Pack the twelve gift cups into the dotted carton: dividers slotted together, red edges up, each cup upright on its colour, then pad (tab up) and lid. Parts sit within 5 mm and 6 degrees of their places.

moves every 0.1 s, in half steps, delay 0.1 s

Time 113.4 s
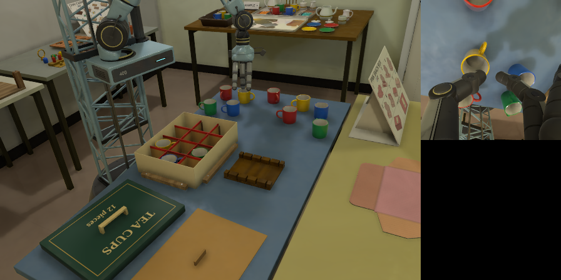C532 R527667638498599485488485402016t500479676i530622660m500519678r470624657e464502656

Ri500503497
R499506502t500502500m500498500
R498522499m500496499r500500501
R496540499t500506498i500495504m500490496r500495504
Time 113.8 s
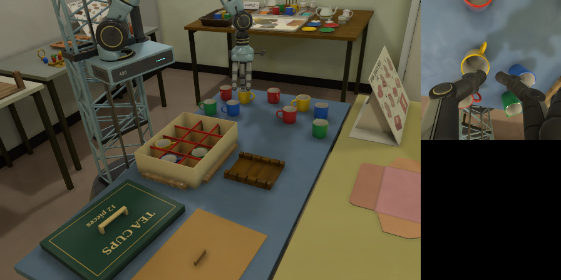C532 R526669638498599485488485402014t500480676i530624657m500517678r470625657e465503656

R498544499t500501500i500501500m500498500r500499500
R498534499501500498500t500505498i500498502m500494498r500499501
R500518500t500499501i500503498m500503502r500506495
R500508500t500503501m500499502
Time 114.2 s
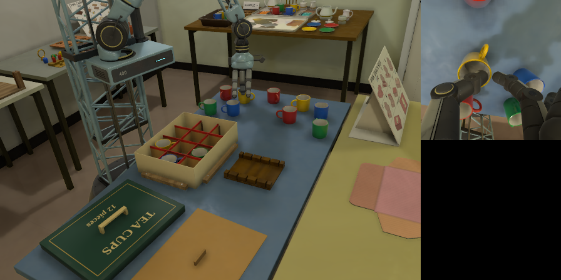C532 R526676638499599485488485402005t500484675i530624658m500512676r470621660e470507657

R500502500m500499502
Rt500504501m500496501
Rt500505500m500495500
R500500500t500505500m500495500
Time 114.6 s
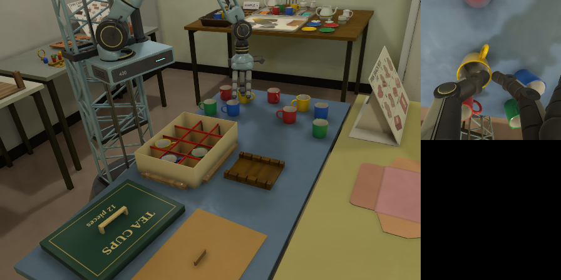C532 R526676638499599485488485402001t500486676i530624658m500510679r470625657e470507657

Rt500505498i500500499m500491496r500499500
Rt500513493i500497502m500478488r500496503
R500496500t500521489i500494505m500467480r500493506
R500480500t500522488i500493505m500466479r500493506
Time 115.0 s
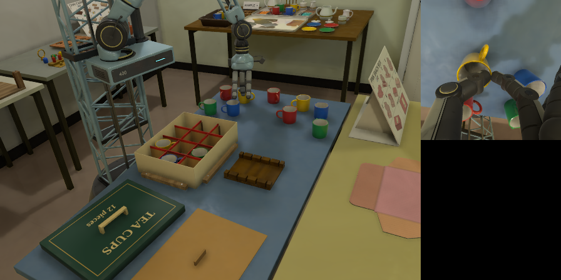C532 R526676638499599485488485402000t500489675i530617664m500508678r470617664e470507657

R498456499i500494504r500494504
R498426499i500496503r500495504
R497406497500502500500r500495503
R489402483500512500500i500501499r500494504e431448480
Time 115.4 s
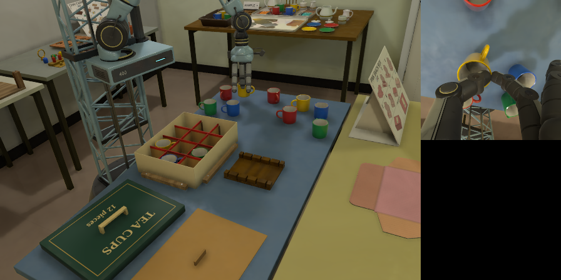C532 R526662637499599485487485402000t500489675i530608670m500508678r470610669e460499656

R478412467501520503500
R462442440501522503500r500495503
R449470421500522500500
R444490411500522500500
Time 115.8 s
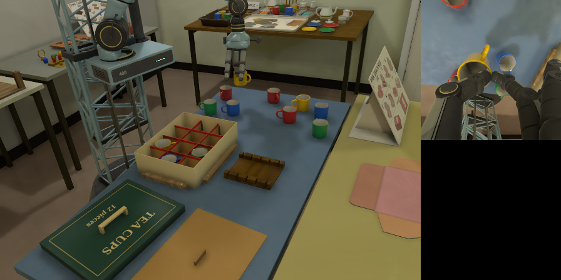C532 R519649626497599486472485405000t500489675i530603673m500508678r470604672e448491650

R441496407499522502500r500498501
R441500409499522502500
R442500410500522500500r500498501
R442500410500522500500
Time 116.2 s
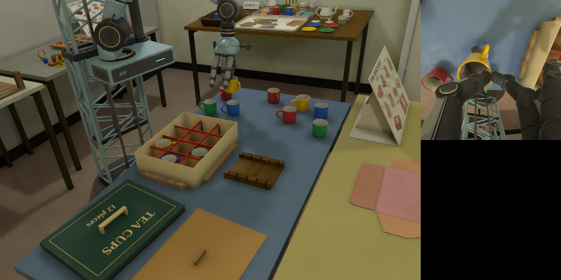C532 R506648606494599487457486411000t500489675i530603673m500508678r470602673e444489643

R442500410499522502500i500505497r500498501
R442500410499522502500
R442500410500522500500
R442500410500522500500r500498501
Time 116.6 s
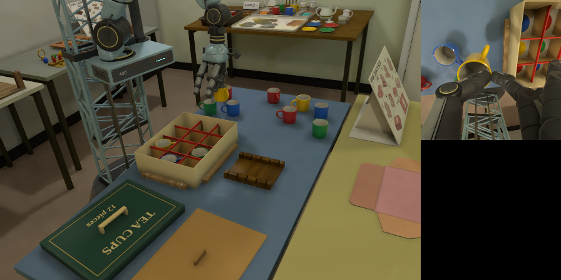C532 R494649586492599489442486419000t500489675i530607671m500508678r470601674e441488635

R442500410500522500500
R442504410500522500500
R444510413497522501500
R454522427497520501500
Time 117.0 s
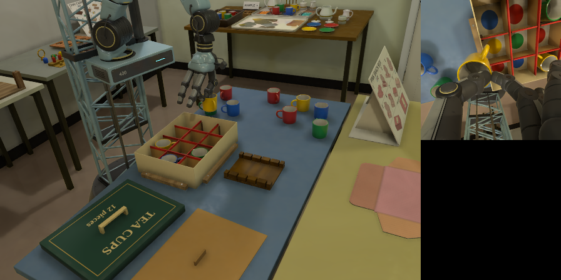C532 R481650567490599490430486430000t500489675i530608670m500508678r470599675e441489626

R467528448500514500500
R482518473500508500500
hold
R499498502
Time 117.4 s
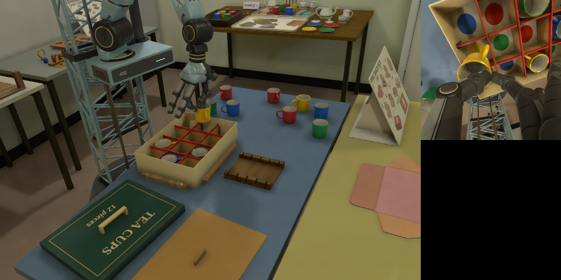C532 R477654560489599491425486435000t500489675i530608670m500508678r470599675e443492621

hold
R500504500
R502518501497500501500
R502536501
